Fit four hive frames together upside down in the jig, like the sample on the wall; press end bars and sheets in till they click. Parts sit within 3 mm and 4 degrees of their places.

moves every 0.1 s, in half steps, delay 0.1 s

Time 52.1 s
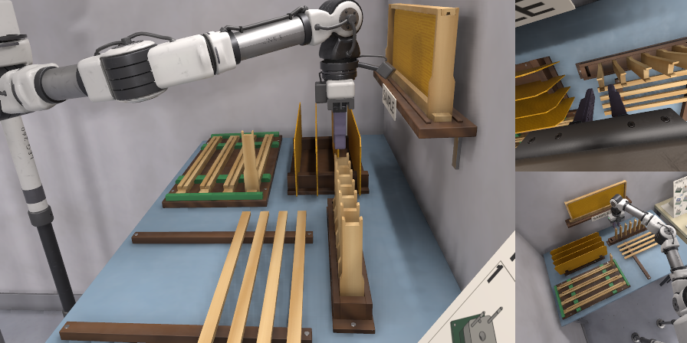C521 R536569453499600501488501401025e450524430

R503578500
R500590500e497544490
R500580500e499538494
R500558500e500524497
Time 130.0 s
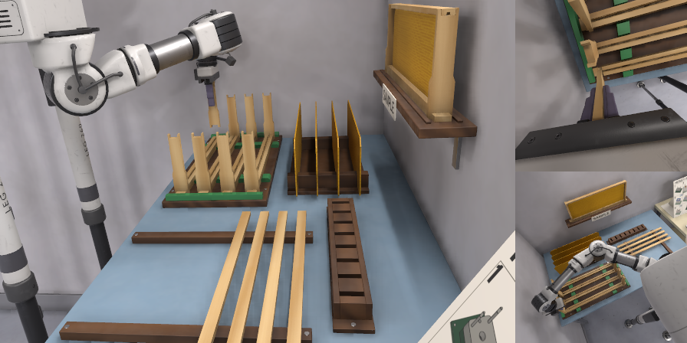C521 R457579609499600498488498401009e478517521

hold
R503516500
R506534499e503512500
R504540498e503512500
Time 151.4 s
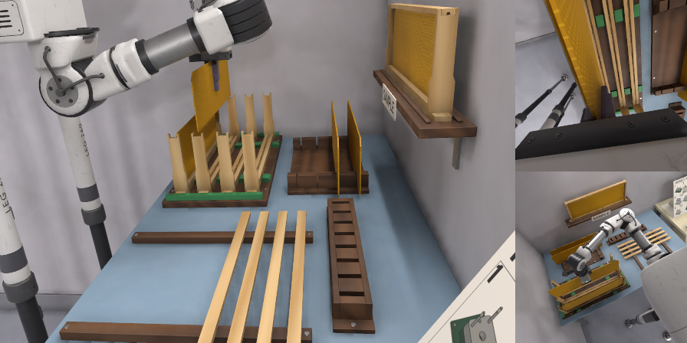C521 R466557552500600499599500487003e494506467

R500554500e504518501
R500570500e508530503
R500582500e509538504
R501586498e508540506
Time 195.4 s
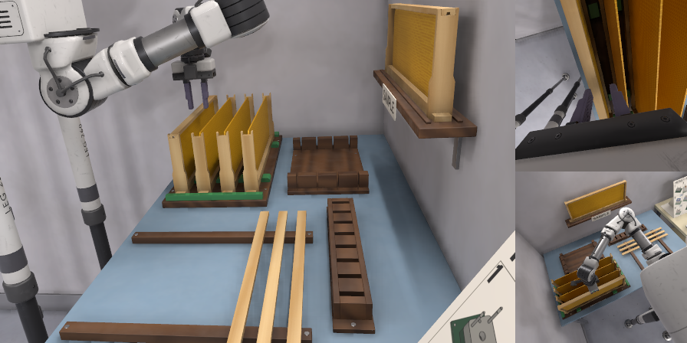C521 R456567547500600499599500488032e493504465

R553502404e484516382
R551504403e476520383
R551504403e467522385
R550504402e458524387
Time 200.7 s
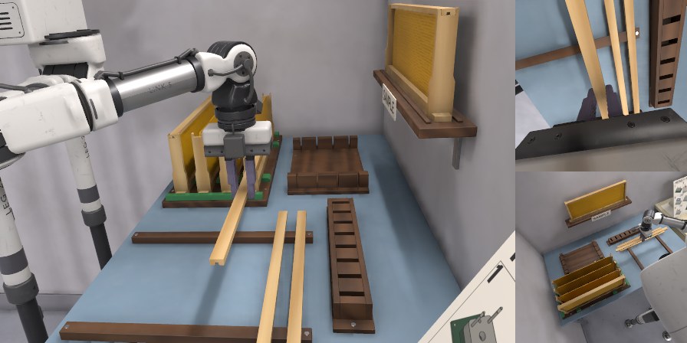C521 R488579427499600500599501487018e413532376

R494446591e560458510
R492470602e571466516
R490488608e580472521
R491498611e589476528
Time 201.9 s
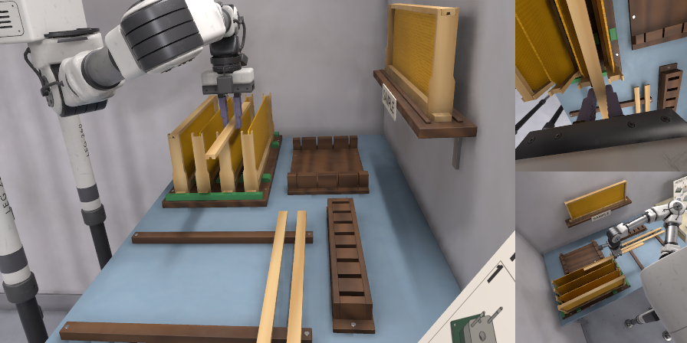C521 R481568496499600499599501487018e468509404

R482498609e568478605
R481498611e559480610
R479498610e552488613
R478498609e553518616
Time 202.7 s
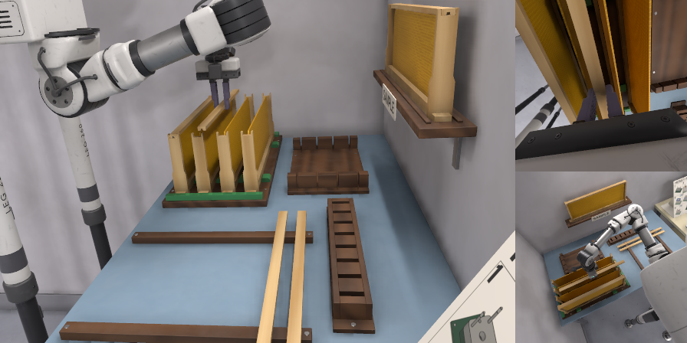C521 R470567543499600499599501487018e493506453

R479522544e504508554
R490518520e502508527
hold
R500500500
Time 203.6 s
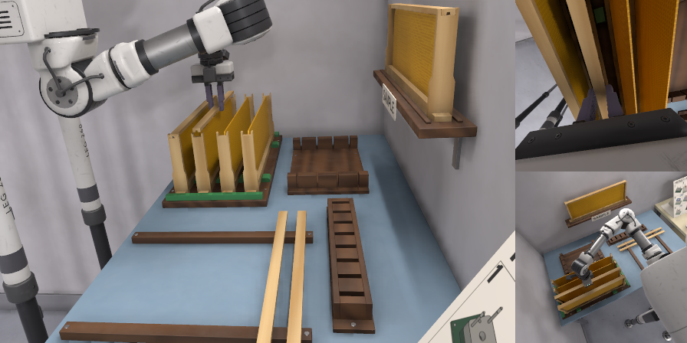C521 R466571552499600499599501487018e494507466

R498514499
R500514500
R500512500
R500510500
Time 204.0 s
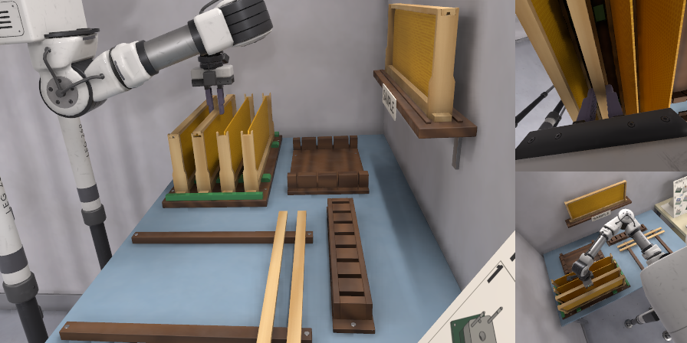C521 R466573552500600499599500488018e495508467

R500508500499500502514
hold
hold
hold
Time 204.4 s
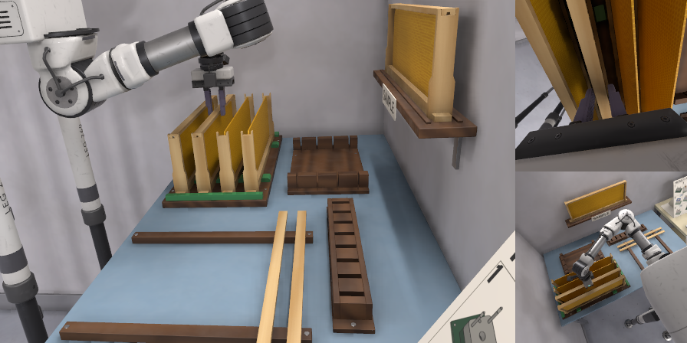C521 R466574552499600499599501488031e495509466

R500496497
R501474496
R502452487e492474481
R511458453e490476447
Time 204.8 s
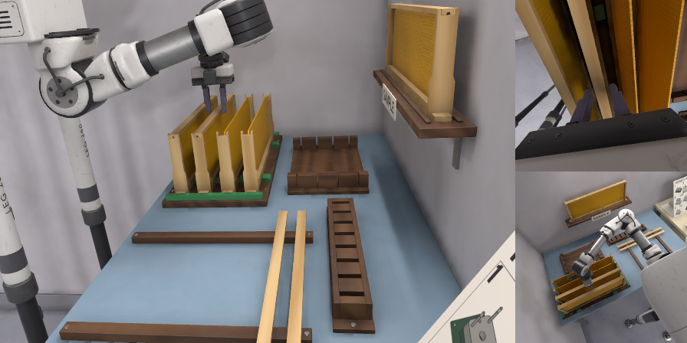C521 R466571551499600499599501488032e495508466

R519474419e489490412
R524490403e487504392
R525502398e479510386
R523504397500500500500e470514384
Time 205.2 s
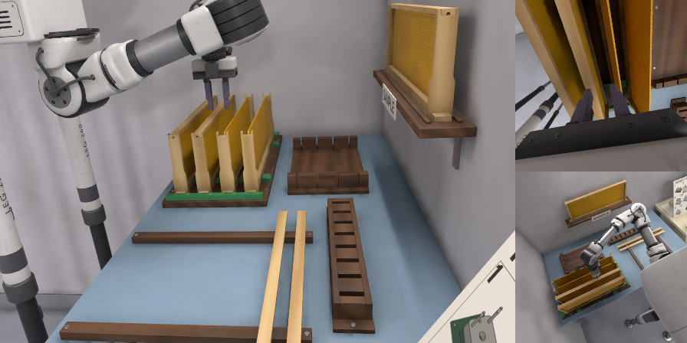C521 R471566534499600499599501488032e492505449

R523504397e463518387
R524504395e455522390
R524504395e446522393
R523504397e438524397
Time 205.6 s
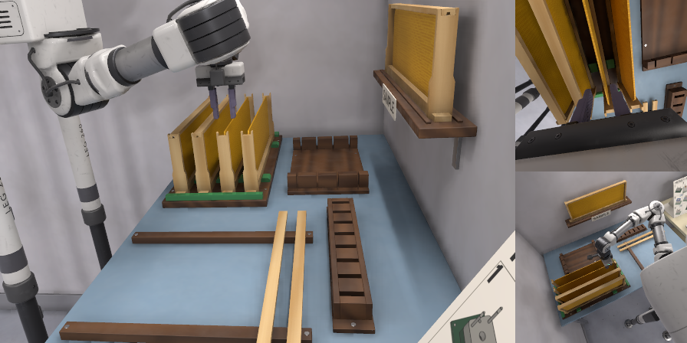C521 R476567511499600500599501488032e484510424

R523504397e430524404
R525508398e425530407
R525514398e420532417
R524526400e419538425
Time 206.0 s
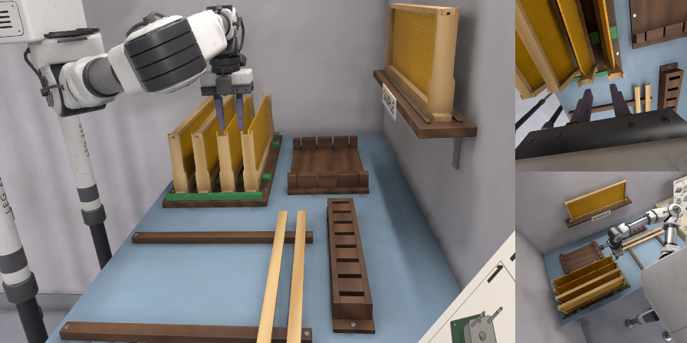C521 R481568489499600500599501488032e469516402

R521536403e418540435
R522540406e420542444
R523540404e420538454
R523540404e417534457
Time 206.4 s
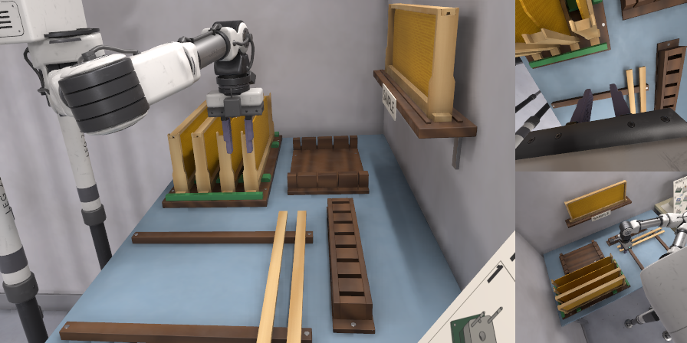C521 R486576468499600500599501488032e451525387

R523540404e421530468
R523540404e428528473
R523540404e433526479
R520540405
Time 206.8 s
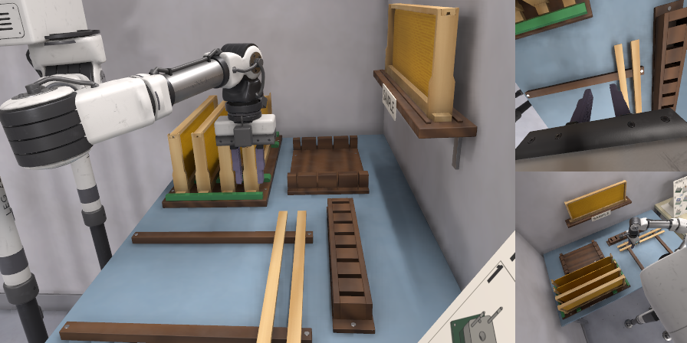C521 R492585446499600500599501488032e433532380

R520542405
R523540404
R522540406e459516494
R520540407e470510497
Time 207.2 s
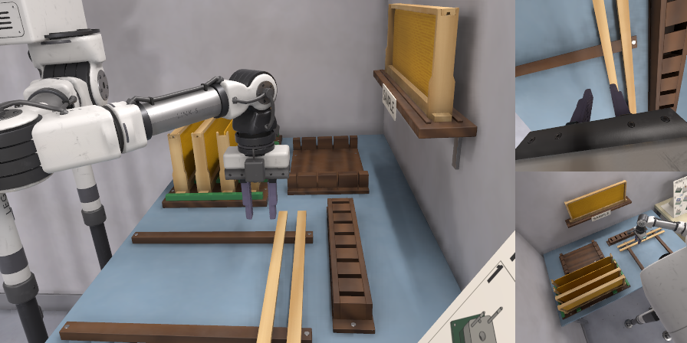C521 R496594426499600501599501488032e421538377

R519542412e478512499
R515540434
R510536460
R503520482
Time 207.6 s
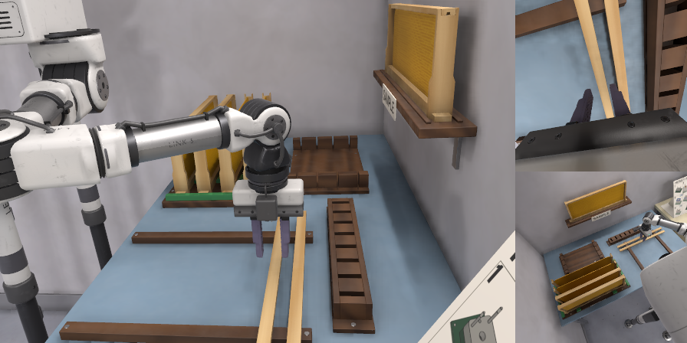C521 R500603409499600501599501488032e416541377

R501506496
hold
hold
R500510500
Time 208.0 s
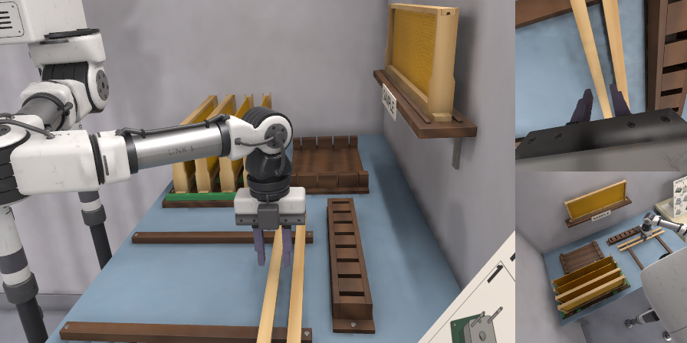C521 R501605408499600501599501487032e416542377

R498522499
R497530500
R499532502
R500524500
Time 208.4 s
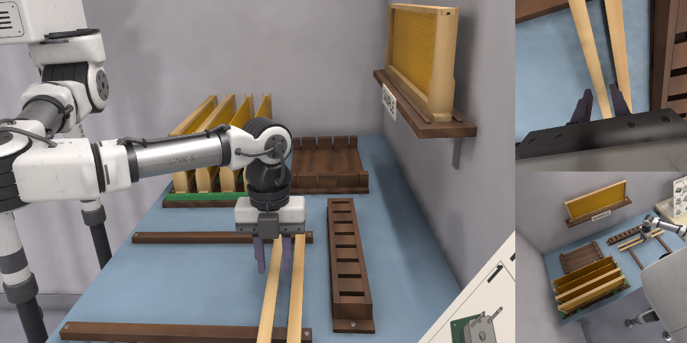C521 R500610408499600501599501487032e415545377

R500512500
hold
hold
R500500500500500500468
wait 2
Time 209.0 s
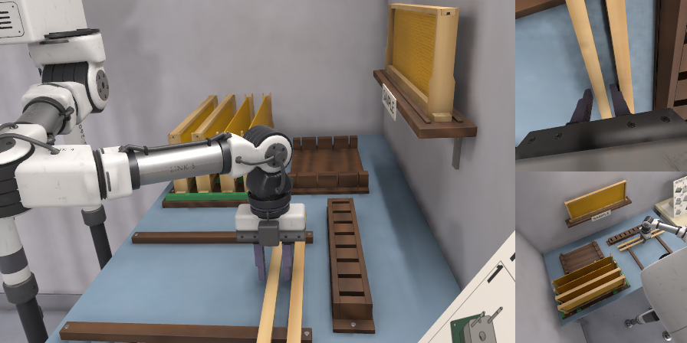C521 R500612408499600501599501487032e415546377

hold
hold
hold
R500496500
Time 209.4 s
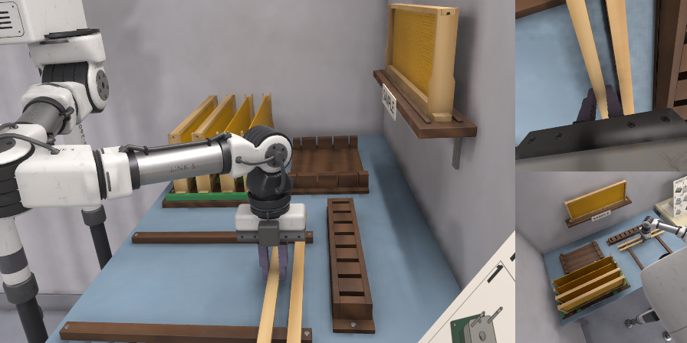C521 R500612408499600501599501487018e415546377

R500474503
R502450511
R503436540e517464498
R503432565
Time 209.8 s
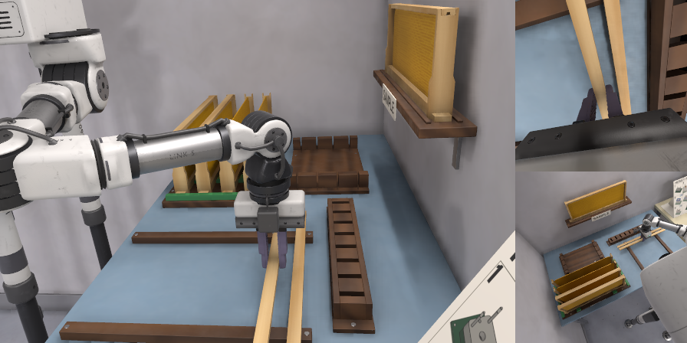C521 R500605410499600500599501487018e416544377

R503436582
R503442588
R501444591
R499444590
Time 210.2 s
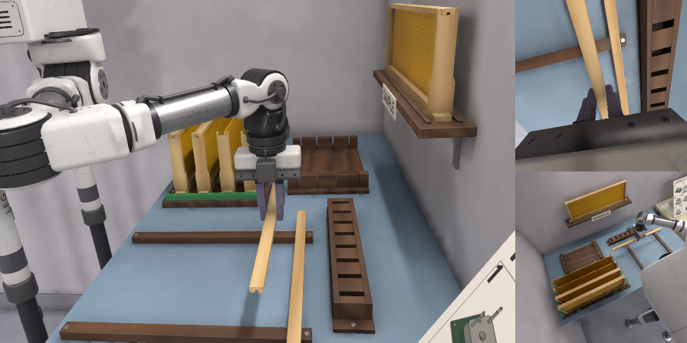C521 R501591428499600500599501488018e424538377

R495444589
R495444589e558454519
R495444589
R494444591
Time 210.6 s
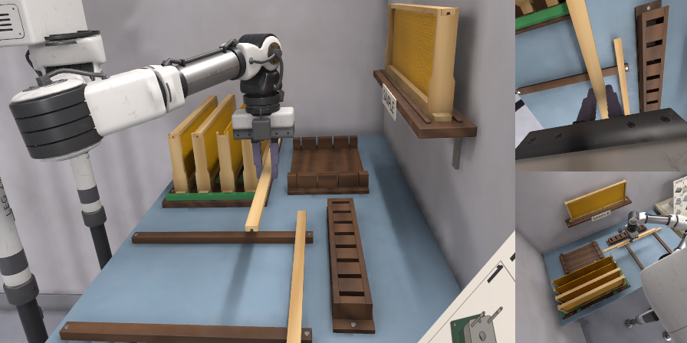C521 R500579447499600499599501488018e437530381

R491452594
R489462597e574464541
R489476600e576466548
R488488604e577474554
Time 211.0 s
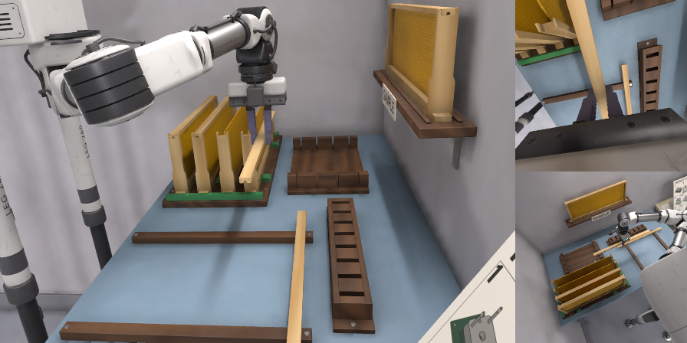C521 R497569468499600499599501488018e452522388

R486496605e577482561
R484496603e573480566
R483498605e573482576
R483498605e568482579
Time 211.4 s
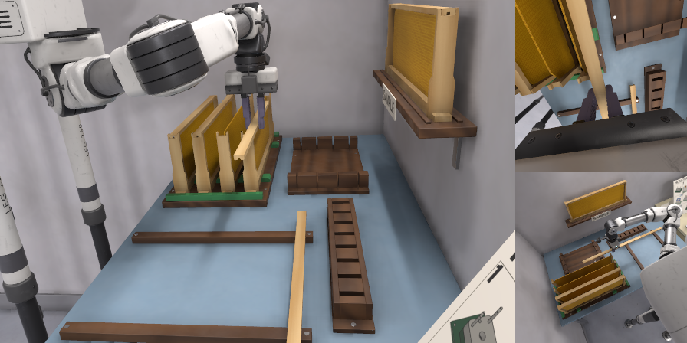C521 R494568491499600499599501488018e469517402

R483498605e563480586
R481498604e558484592
R480498603e552484597
R478498604e546488598
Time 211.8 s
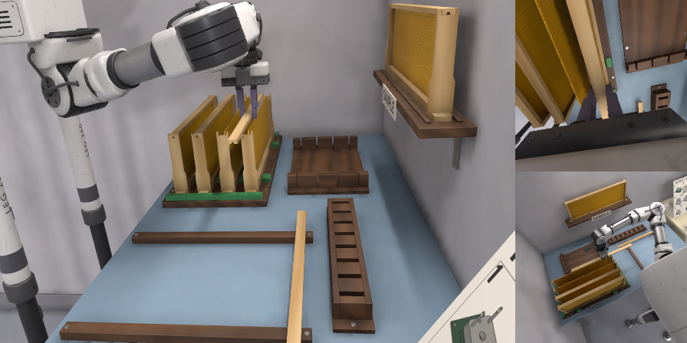C521 R490567514499600499599501488018e484513421

R478498604e539490600
R480500603e532494603
R478500601e525494602
R478502594e517496596
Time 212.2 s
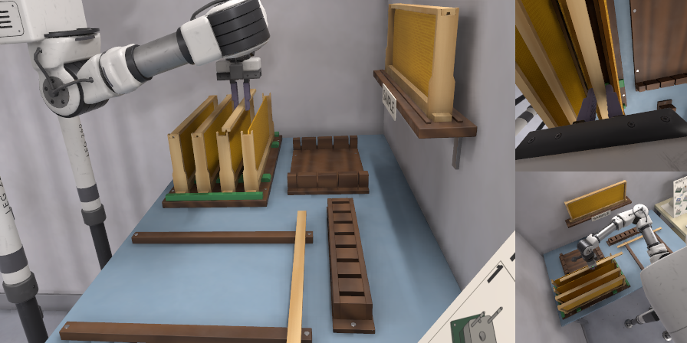C521 R485567537499600499599501488018e492510444

R483512572e510500573
R489522544
R495516519
hold
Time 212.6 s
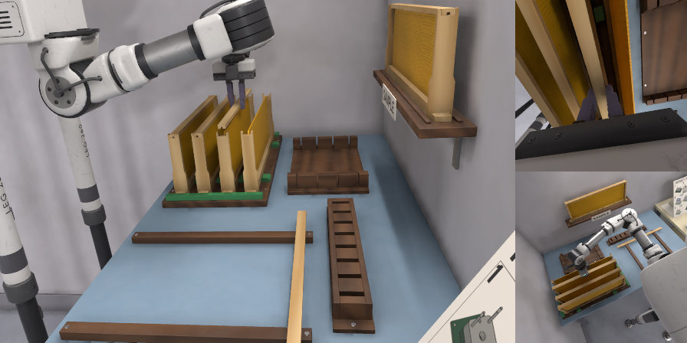C521 R481570550499600499599501488018e495510460

R500500500
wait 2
R498502499
R498506499
R500512500
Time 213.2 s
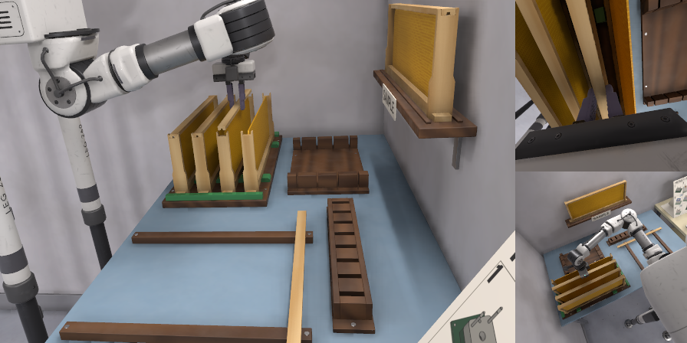C521 R481571550499600499599501488018e495511461

R500514500
R498514499
R500512500
R500508500
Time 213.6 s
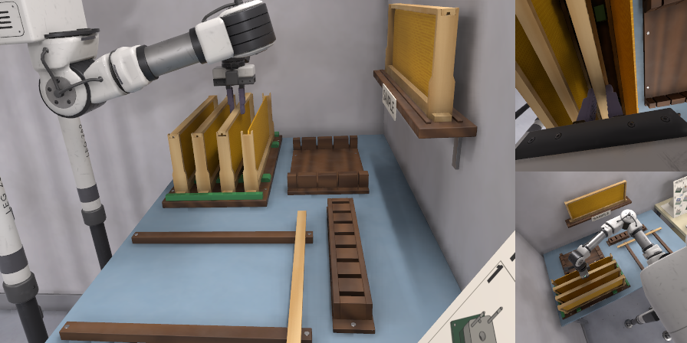C521 R481574550499600499599501488018e496512461

R500506500500500500514
hold
hold
hold
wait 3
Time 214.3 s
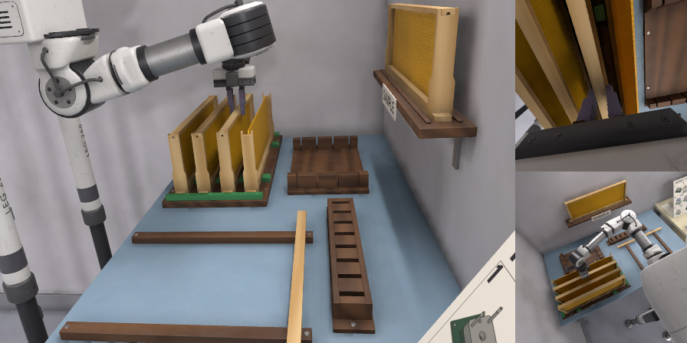C521 R481574550499600499599501488018e496513461

hold
R500496500
R500474497
R502452487
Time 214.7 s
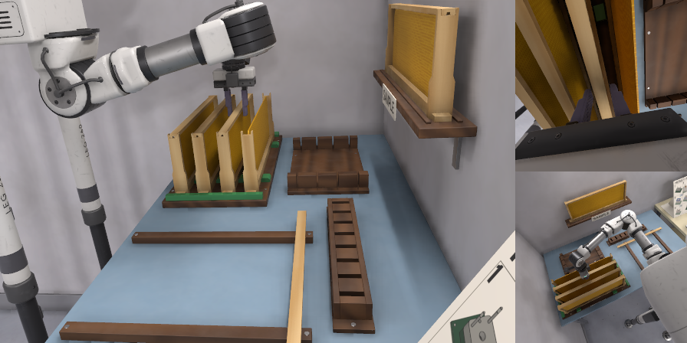C521 R481575550499600499599501488032e496513461

R510456454e490476454
R516474419e485486418
R520492402e481500400
R520500397e474508395
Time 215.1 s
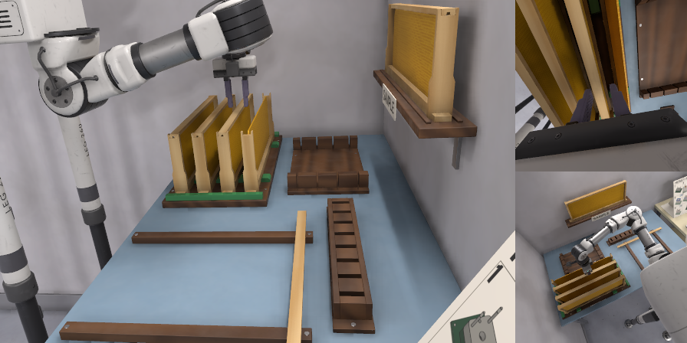C521 R483566541499600499599501488032e494509451

R520502397e468510397
R520504397e462516398
R522504396e454514399
R522504396e447514404
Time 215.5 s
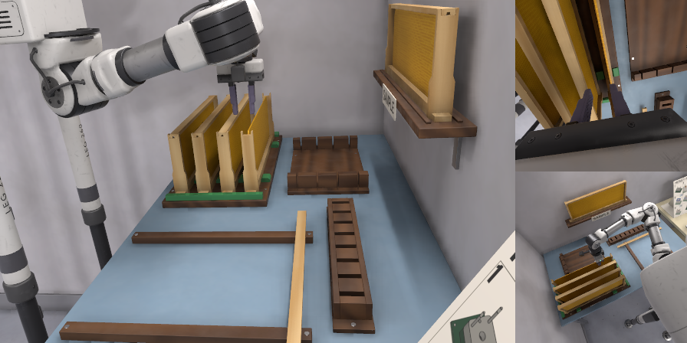C521 R488567518499600500599501488032e487512428

R519504396e442518411
R520504397e437520414
R520508397e434522422
R520516397e430522427
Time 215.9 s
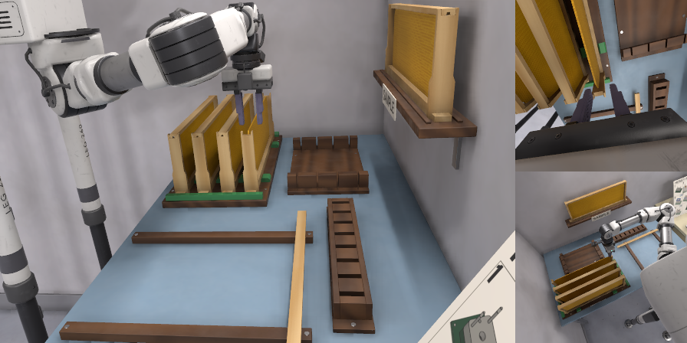C521 R492568496499600500599501488032e474516407

R520526402
R518536403
R520540405
R520540405e433530456
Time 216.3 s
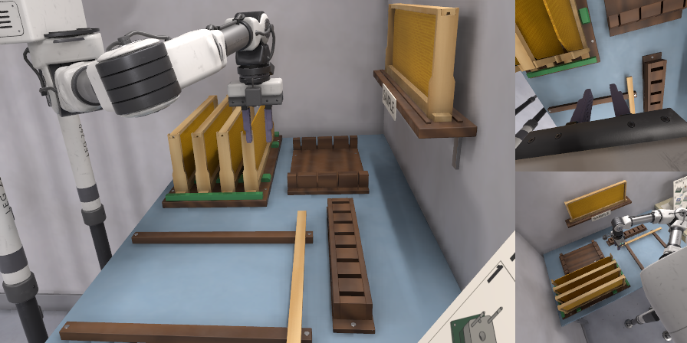C521 R497573474499600500599501488032e459523392

R519540406e433526462
R517540405e436524469
R518540403e439524474
R518540403e444526478
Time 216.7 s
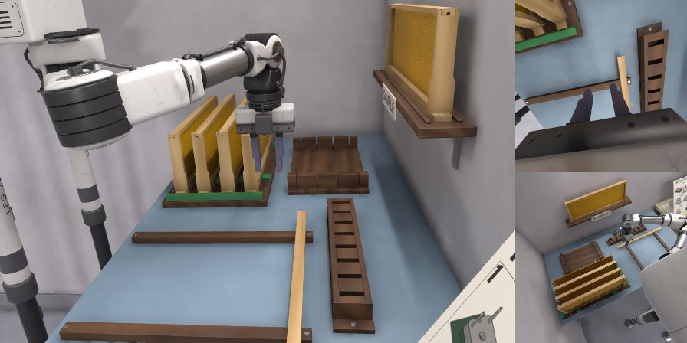C521 R501582453499600500599501488032e444529383

R518540403500500500500e449524481
R520540405
R519542406
R519540406e466514492
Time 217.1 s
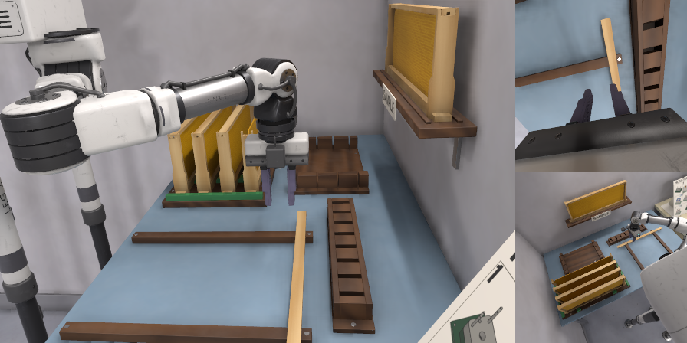C521 R506591432498600501599502488032e432535379

R517540408
R517540412
R512540434
R506534459
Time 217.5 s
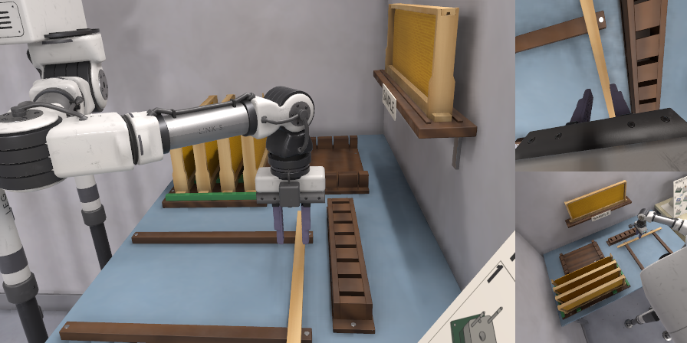C521 R510600412499600501599502488032e426539378

R503520482
hold
hold
hold
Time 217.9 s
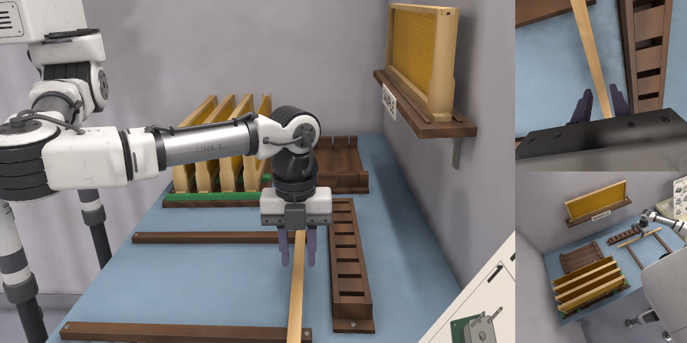C521 R511605407499600501599501488032e425542378

R500510500
R497522500498500499500
R497530500e497508500
R500532500
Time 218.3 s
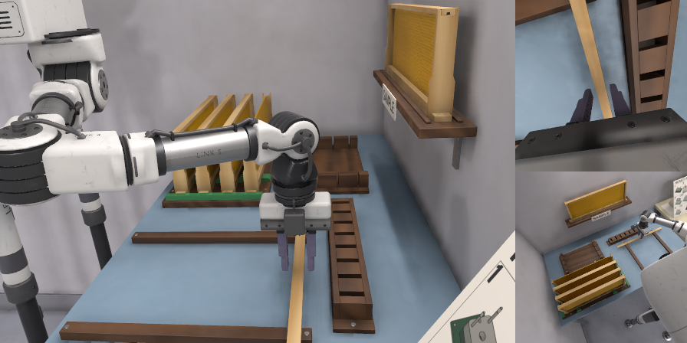C521 R510608407499600500599501487032e425543378

R502524501
R500512500
hold
R500500500
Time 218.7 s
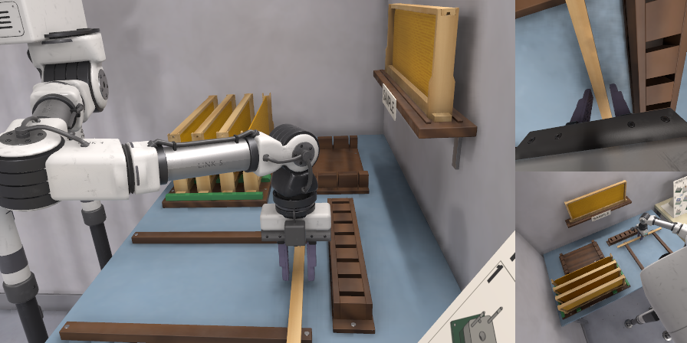C521 R510612407499600500599501487032e425545378

R500500500500500500468
hold
R500500500
hold
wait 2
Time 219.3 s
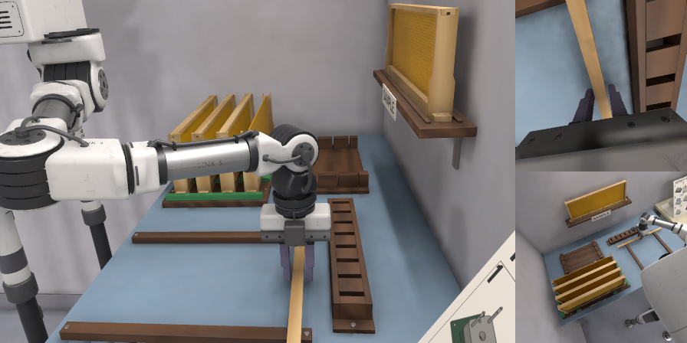C521 R510612407499600500599501487019e425545378

R500496503
R500474510
R499450522
R496442552
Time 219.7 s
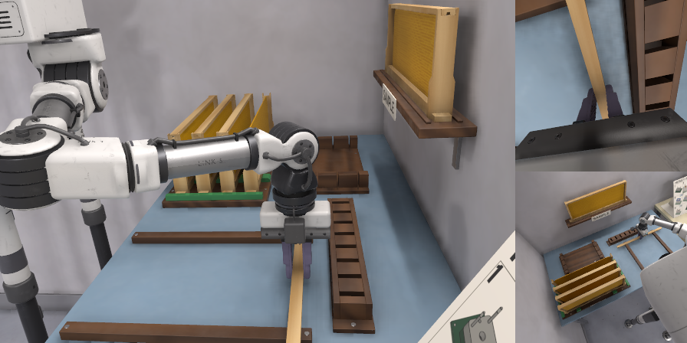C521 R510610408499600500599501487018e425544378

R493446582e523474503
R492450597e534474505
R492452600e541478509
R490454598e549476512
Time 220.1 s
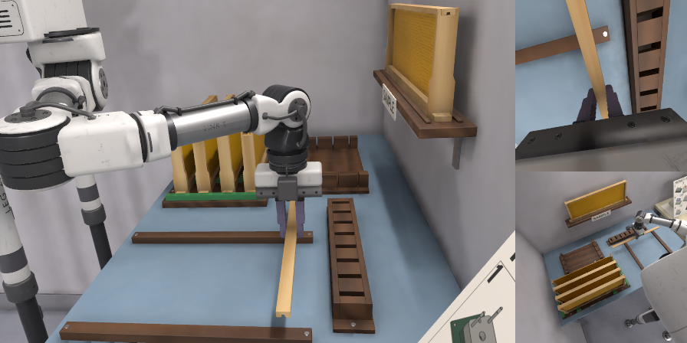C521 R509598423500600500599500488018e430538379

R492452600e553472516
R491452601
R492452600
R490454598e564478528
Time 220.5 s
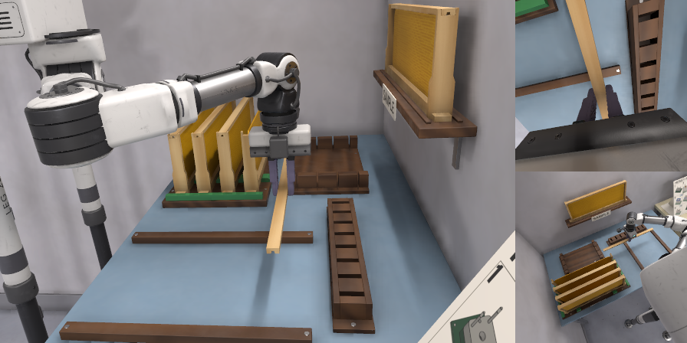C521 R507587445499600499599501488018e441533382

R490452598e568468537
R491454601502500501500e570464543
R492454600
R492454600
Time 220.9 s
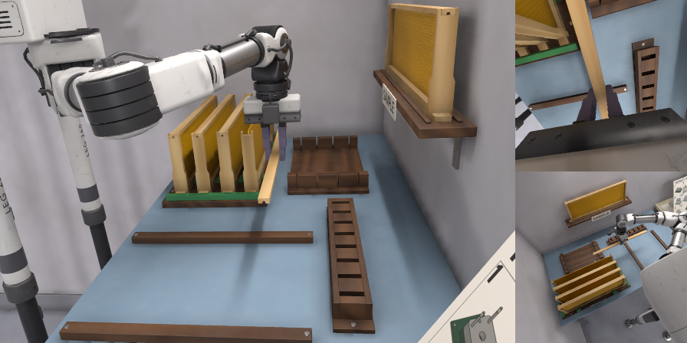C521 R504577466499600499599501488018e457526390

R491458601e570468561
R490472606e569470568
R489486607e567476577
R490494608e565484582
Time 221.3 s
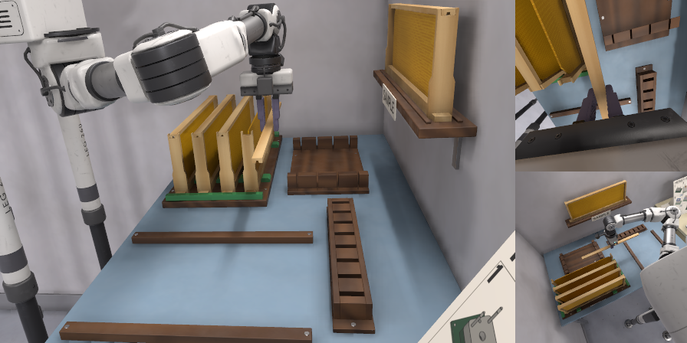C521 R502568489499600499599501488018e472519404

R490496608e560486586
R489498610e555486592
R489498610e550490596
R490498608e544492601
